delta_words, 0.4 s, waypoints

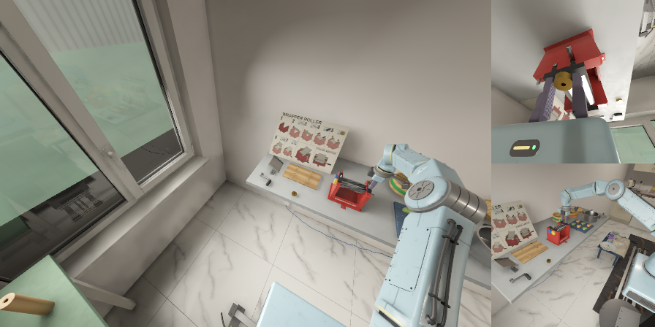R 599 605 503, 1 100 0, -61 0 -79, 27. Base. Camera 749, 0 67 74, 100 0 0

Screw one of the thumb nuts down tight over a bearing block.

R left 5 away 10 cw 48 close 5
